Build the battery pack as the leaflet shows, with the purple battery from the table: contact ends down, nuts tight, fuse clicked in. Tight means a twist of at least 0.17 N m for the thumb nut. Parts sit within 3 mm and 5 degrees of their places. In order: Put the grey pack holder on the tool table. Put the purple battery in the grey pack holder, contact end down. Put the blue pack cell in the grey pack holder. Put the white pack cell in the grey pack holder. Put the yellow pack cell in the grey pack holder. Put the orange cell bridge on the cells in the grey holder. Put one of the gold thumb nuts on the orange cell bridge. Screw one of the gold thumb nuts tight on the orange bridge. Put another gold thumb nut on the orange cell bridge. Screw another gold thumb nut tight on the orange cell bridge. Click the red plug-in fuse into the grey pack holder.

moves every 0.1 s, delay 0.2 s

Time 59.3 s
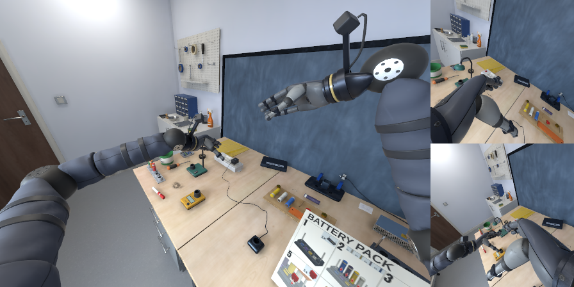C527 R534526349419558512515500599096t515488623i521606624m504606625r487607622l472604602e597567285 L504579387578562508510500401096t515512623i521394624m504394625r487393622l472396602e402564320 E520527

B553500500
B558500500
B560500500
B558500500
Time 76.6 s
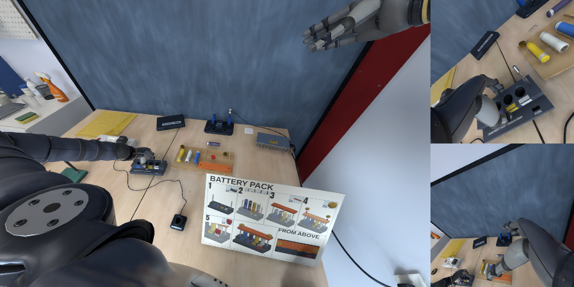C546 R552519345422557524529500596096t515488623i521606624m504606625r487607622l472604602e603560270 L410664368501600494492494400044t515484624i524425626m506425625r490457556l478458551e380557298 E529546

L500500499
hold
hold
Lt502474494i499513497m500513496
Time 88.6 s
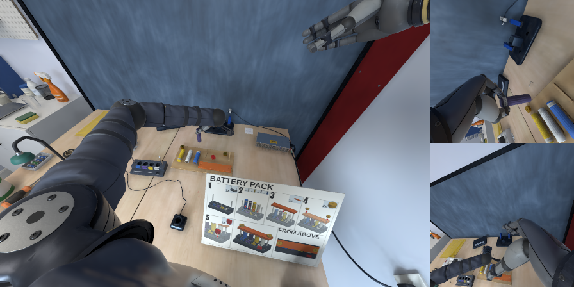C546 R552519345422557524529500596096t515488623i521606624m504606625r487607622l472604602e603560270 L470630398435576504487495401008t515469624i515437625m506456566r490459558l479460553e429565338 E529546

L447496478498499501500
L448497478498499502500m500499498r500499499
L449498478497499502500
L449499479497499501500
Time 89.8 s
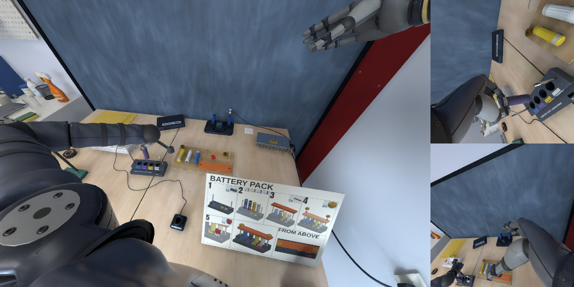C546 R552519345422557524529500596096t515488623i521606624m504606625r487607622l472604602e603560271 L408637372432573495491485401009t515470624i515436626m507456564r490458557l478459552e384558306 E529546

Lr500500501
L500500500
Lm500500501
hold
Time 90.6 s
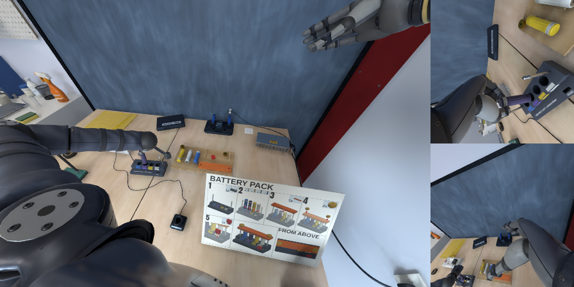C546 R552519345422557524529500596096t515488623i521606624m504606625r487607622l472604602e603560270 L406642370431573496491486401009t515470624i515436626m507456566r490458559l479460553e384559306 E529546

L500504501501500500500
L501503503
L500503501502500500500
L500503497505500499500
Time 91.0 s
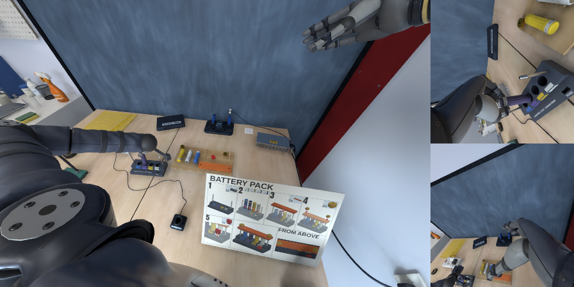C546 R552519345422557524529500596096t515488623i521606624m504606625r487607622l472604602e603560270 L406644371431573496491487401009t515470624i515436626m507456566r490458559l479460553e384559306 E529546

L500503494506500499500
L499502494506500500500
L499503495506500500500
L500504496505500499500
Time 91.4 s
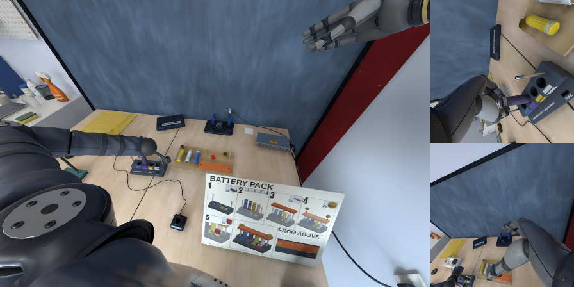C546 R552519345422557524529500596096t515488623i521606624m504606625r487607622l472604602e603560271 L406645370432573502491495401009t515470624i515436626m507456566r490458559l479460553e384559305 E529546

L500504496505500499500
L499504495505500500500
L500504496504500500500
L501505498
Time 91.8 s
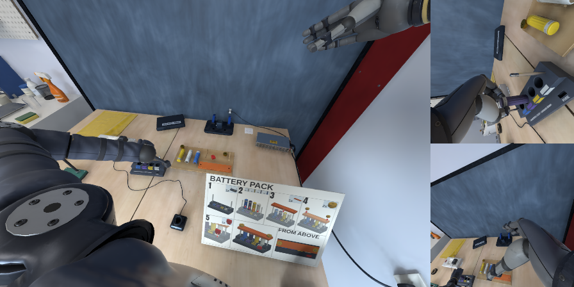C546 R552519345422557524529500596096t515488623i521606624m504606625r487607622l472604602e603560270 L405647368432573508491503400009t515470624i515436626m507456566r490458559l479460553e384560305 E529546

L500506500
L500506500
L500505500
L500505500
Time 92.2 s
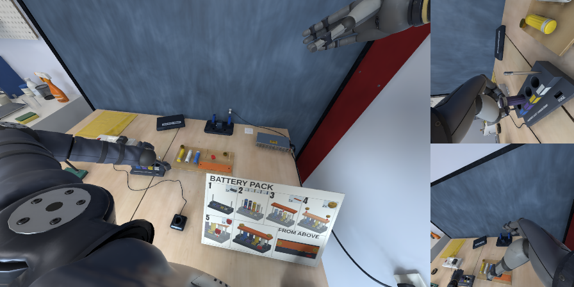C546 R552519345422557524529500596096t515488623i521606624m504606625r487607622l472604602e603560270 L406650368433573509491504400009t515470624i515436626m507456566r490458559l479460553e384561306 E529546

hold
hold
hold
hold
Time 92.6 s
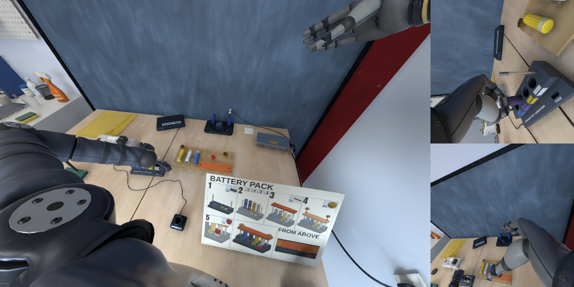C546 R552519345422557524529500596096t515488623i521606624m504606625r487607622l472604602e603560270 L405651368433573509491504400009t515470624i515436626m507456566r490458559l479460553e385561307 E529546

Lt501497499i500504498
Lt500499500i500502500
Lt500501500i500499500
Lt500502500i500498500
Lt500503500i500497500
Lt500504500i500496500
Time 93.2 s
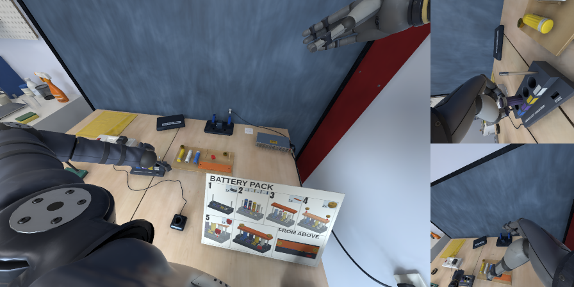C546 R552519345422557524529500596096t515488623i521606624m504606625r487607622l472604602e603560270 L405651368433573509491504400011t514471624i515435626m507456567r490458559l479460553e385561307 E529546

Lt500506500i500493500m500500502r500501503l500500502
Li500495500m500499503r500501505
Lm500500506
Lr500501503l500500502
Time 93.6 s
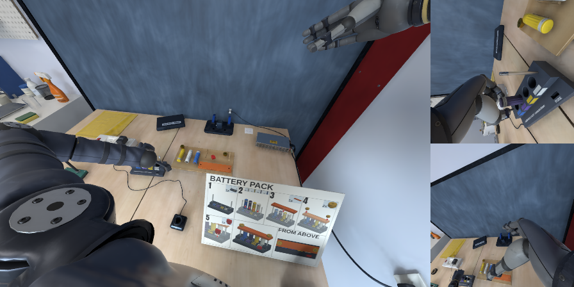C546 R552519345422557524529500596096t515488623i521606624m504606625r487607622l472604602e603560270 L405651368433573509491504400019t514476624i515429626m507456568r490459561l478460555e385561307 E529546

L501498499m499501504r500500502
L506488499r500500502l500500502
L511476499500502500500t501501500m500500501
L515466499500507499500l500500501
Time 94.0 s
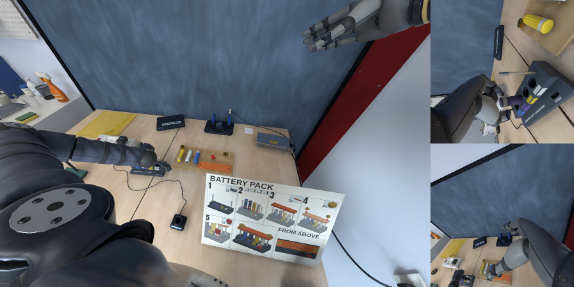C546 R552519345422557524529500596096t515488623i521606624m504606625r487607622l472604602e603560270 L407649367433573509491504400021t514478624i515428626m506457574r490460565l478460557e384561306 E529546

L517462500499512499500
L518462502499516499500
Re500500499 L518467503499518499500l501501501e487493475
L519474503499518499500
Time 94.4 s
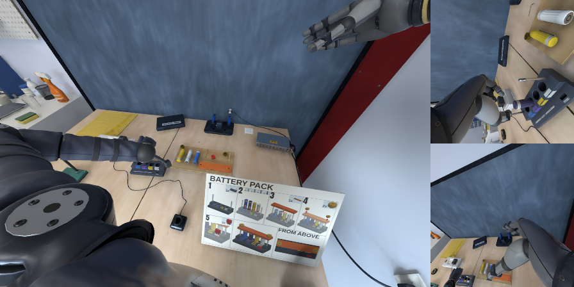C546 R552519345422557524529500596096t515488623i521606624m504606625r487607622l472604602e603560270 L413635368435574517479504402022t515479624i515427626m506456574r490460566l478460558e379556298 E529546

L522481504499518498500
L524488504499518498500l500500501
L525492505499519499500
L526496505499519499500
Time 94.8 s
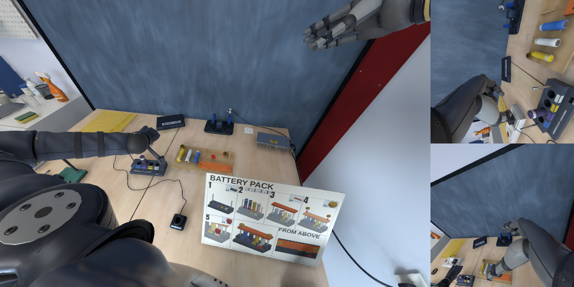C546 R552519345422557524529500596096t515488623i521606624m504606625r487607622l472604602e603559270 L422624370443576533453503412022t515479624i515427626m506456574r490460566l479461559e377554292 E529546

L527498506499518499500
L528500506499518499500
L528501506499518499500
L529503506498518499500
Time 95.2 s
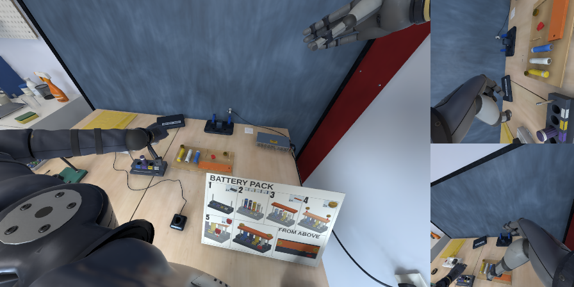C546 R552519345422557524529500596096t515488623i521606624m504606625r487607622l472604602e603559270 L434623373455577545431502428022t515479624i515427626m506456574r490460566l478461560e377554293 E529546

L529504506498518499500
L528505506499518499500
L527506506499519499500
L526508506498519499500
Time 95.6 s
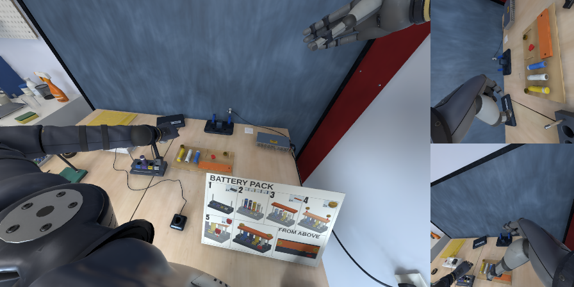C546 R552519345422557524529500596096t515488623i521606624m504606625r487607622l472604602e603559270 L447624376469578554414501449022t515479624i515427626m506456574r490460566l478461560e379555298 E529546

L526510506498518499500
L525514506498518500500e512505519
L523518506498518500500e513504520
L520522505499517500500e514505520
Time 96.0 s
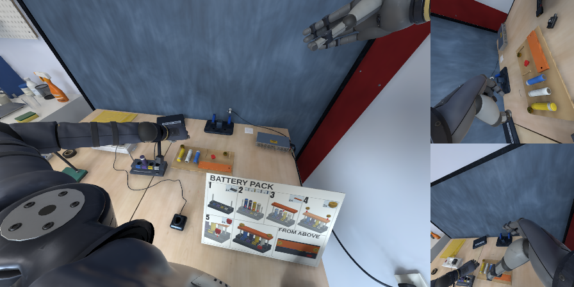C546 R552519345422557524529500596096t515488623i521606624m504606625r487607622l472604602e603559270 L460630379487580558402501478022t515479624i515427626m506456574r490460566l478461560e384558305 E529546

L517525503499516500500e514504519
L513524503499514500500
L509521503500511500500
L507521503500509500500
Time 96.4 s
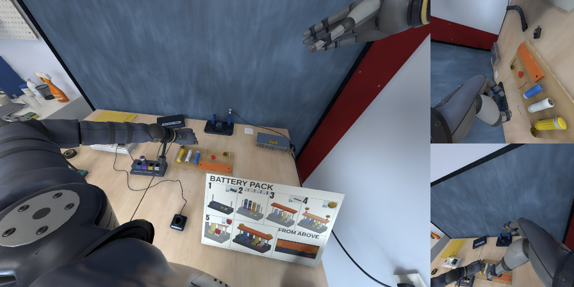C546 R552519345422557524529500596096t515488623i521606624m504606625r487607622l472604602e603560270 L468639381500582558400500499022t515479624i515427626m506456574r490460566l478461560e390560313 E529546

L507521502499508501500
L507522503499507500500
L506525505500506500500
L504520504500504500500
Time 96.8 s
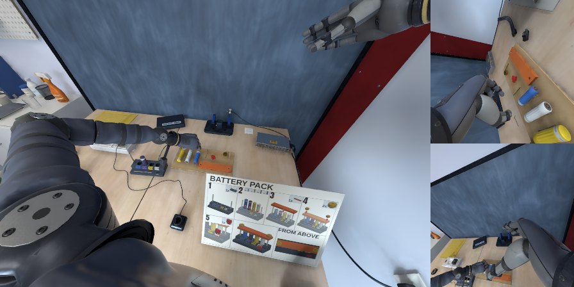C546 R552519345422557524529500596096t515488623i521606624m504606625r487607622l472604602e603560270 L471648383507582557401500512022t515479624i515427626m506456574r490460566l478461560e395565318 E529546

L502509502
hold
hold
hold
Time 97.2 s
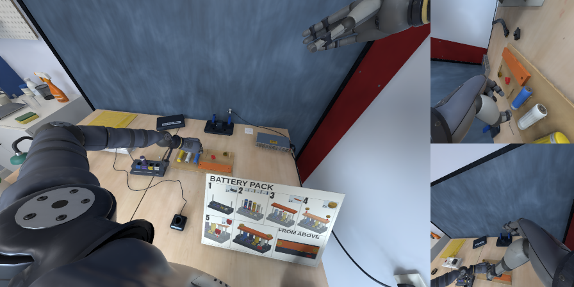C546 R552519345422557524529500596096t515488623i521606624m504606625r487607622l472604602e603560270 L473655384509582556401500516022t515479624i515427626m506456574r490460566l478461560e397570318 E529546

hold
L501508504
L501516508
L502521509
